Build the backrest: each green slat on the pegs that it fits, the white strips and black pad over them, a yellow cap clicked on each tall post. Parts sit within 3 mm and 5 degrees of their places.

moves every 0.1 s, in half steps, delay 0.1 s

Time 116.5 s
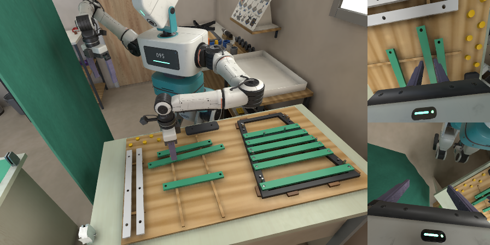C540 R387617490501600500583500445128e369546563 L471668399500600500483500599034e546599402

L500508500500494500500
L498516499500490500500
L499522497500492500500
L501522498500494500500
L500522500
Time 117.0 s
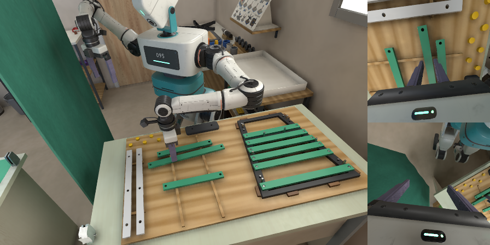C540 R387617490501600500583500445128e369546563 L471671399500600500478500598034e546600402

L500520500
L500514500
hold
hold
L500498500500500500466
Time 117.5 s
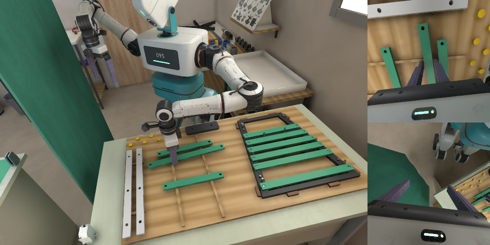C540 R387617490501600500583500445128e369546563 L471675399500600500477500597034e546602402

hold
hold
hold
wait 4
L500478500
L501452498
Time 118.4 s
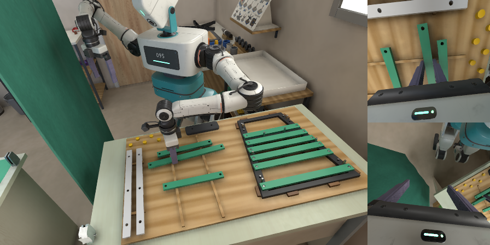C540 R387617490501600500583500445128e369546563 L471675399500600500477500597027e546602402

L514428496
L533422493
L565446485
L591478479501502498500
L604496477
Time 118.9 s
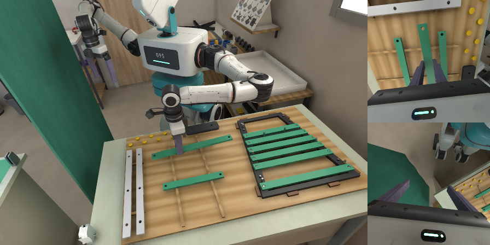C540 R387617490501600500583500445128e369546563 L481659396499600500477500597027e553596405

L604500477501502498500
L602500476
L604500477499502497500
L604500477
L602500476500502500500
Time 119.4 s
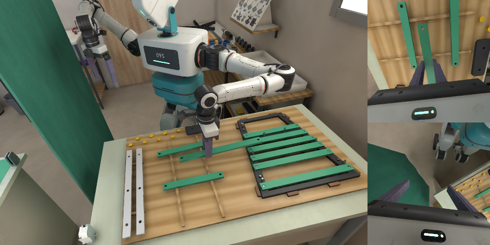C540 R387617490501600500583500445128e369546563 L509659390500600500479500598027e576597419

L602500476
L604500477501502498500
L604500477
L602500476499502497500
L602498476
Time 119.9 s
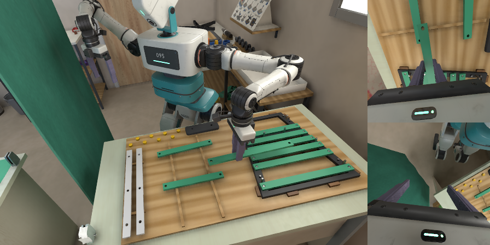C540 R387617490501600500583500445128e369546563 L538659383499600501481499598027e591596435

L602498476e523502537
L604500477500502500500e518504530
L603500474e514502524
L602500476499502497500e510500519
L596502479e505502512
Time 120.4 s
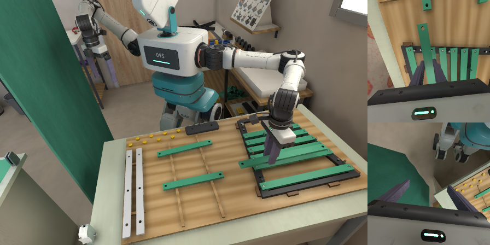C540 R387617490501600500583500445128e369546563 L566659377499600500482499598027e596596445

L572512485499502497500
L545524488
L522532494
L508536498
L503536499
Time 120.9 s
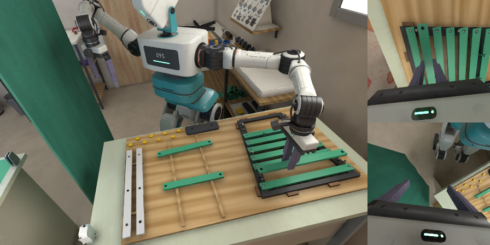C540 R387617490501600500583500445128e369546563 L580664374500600500484500599027e597596447

L500530500
L500518500
hold
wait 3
L498500499
L498504499
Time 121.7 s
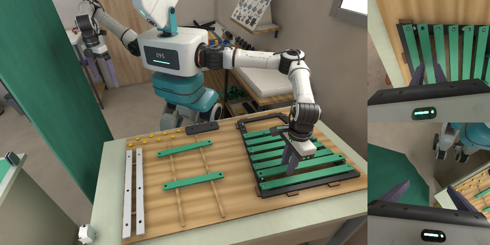C540 R387617490501600500583500445128e369546563 L581670374500600500484500599027e597596447

L500508500
L500510500
L499510502
L500510500
L500510500
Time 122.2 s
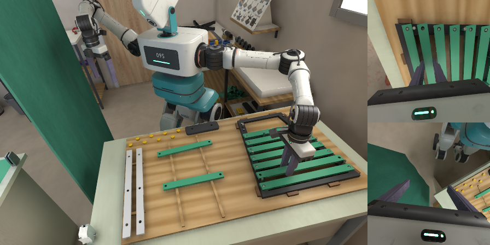C540 R387617490501600500583500445128e369546563 L580672374500600500484500599027e597596446

L500508500
hold
hold
L500502500500500500510
L500502500500500500507
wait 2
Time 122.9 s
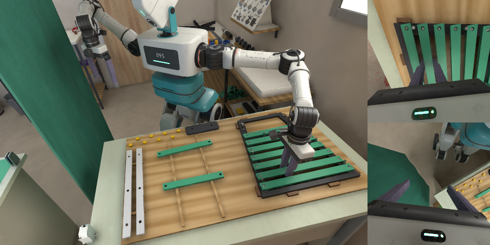C540 R387617490501600500583500445128e369546563 L580674374500600500484500599027e597596446

hold
hold
L500488500
L500466500
L489442503
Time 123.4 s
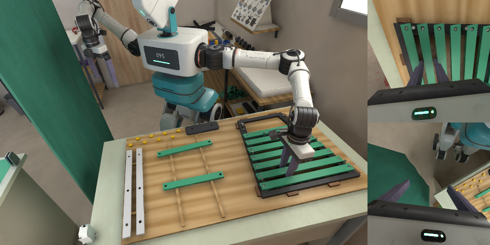C540 R387617490501600500583500445128e369546563 L580673373500600500484500599034e597596446

L471426507
L445438513500502500500
L416470520e497506489
L401492523e493506480
L395498525502502501500e488502471
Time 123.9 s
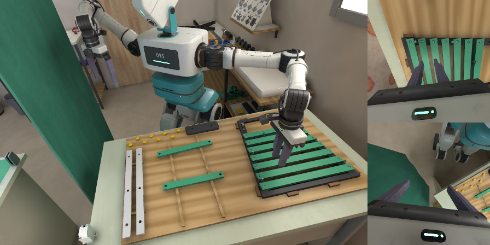C540 R387617490501600501583500445128e369546563 L569659376500600499485501599034e597596446

L395500525e483500468
L395502525502502501500
L395500525500502500500
L395498525
L395500525501502503500
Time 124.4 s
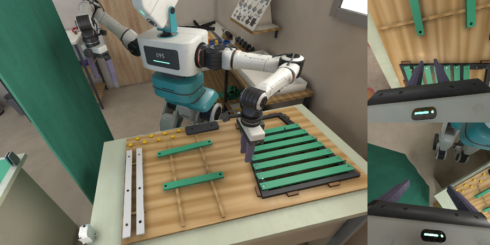C540 R387617490501600501583500445128e369546563 L540658383501600500486500599034e592596437

L396500523
L396500523502502501500
L395500525500502500500e443498437
Re498498499 L395498525499502502500e438494443
L397498526499502502500e429496446
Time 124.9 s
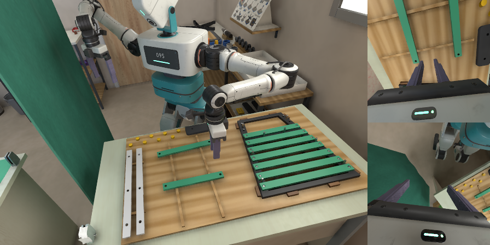C540 R387617490500600500583500445128e369546563 L511658390501600500488500599034e579596421

L398500524502502501500e422498446
L396500523502502501500
L395498525499502502500
L395498525499502502500
L398500524
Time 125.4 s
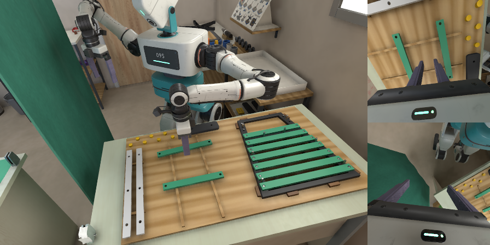C540 R387617490501600501583500445128e369546563 L483658396501600500490500599034e557596406

L398500524499504502500
L409500521
L431498517
L459500509e461492497
L483500502
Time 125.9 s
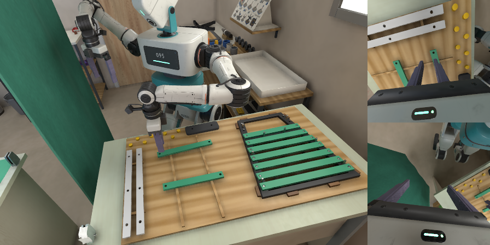C540 R387617490501600500583500445128e369546563 L458658402501600500492500600034e532596400

L497500501502500501500
hold
hold
B496500505
B486500519
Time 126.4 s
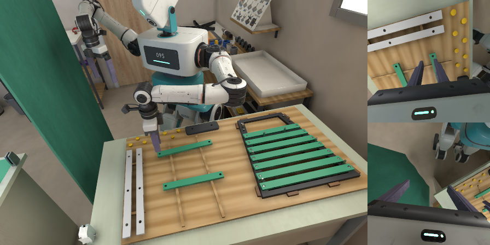C540 R387617490501600500583500445128e369546563 L456658403500600500492500600034e530595400

L503498499 B473499536
R504498502 B466499545
L504498502 B468499542
L500500500 B479499529
hold
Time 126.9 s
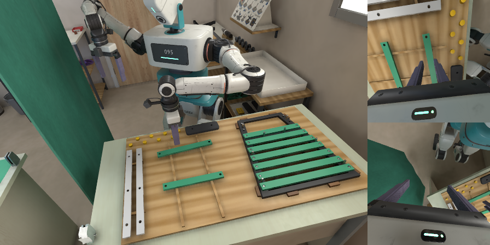C540 R399617490500600500590500456128e371546560 L477657412500600500479500598034e552595418

L495502497
L496502498
hold
hold
hold
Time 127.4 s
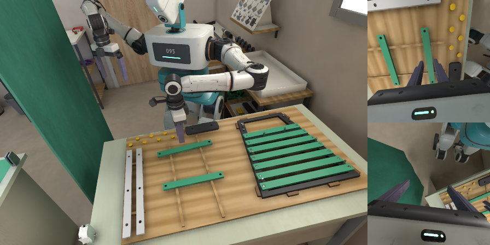C540 R400617490500600501590500457128e371546559 L480658413500600500478500597034e554595421

hold
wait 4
L500518500
L498536499
L498546499
L497548501
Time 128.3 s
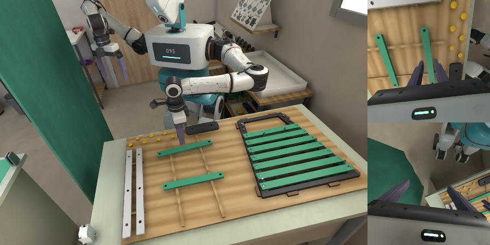C540 R400617490501600501590500457128e371546559 L480661413500600500478500597034e554597421

L499546502
L500540500
L498534499
L500528500
L500516500
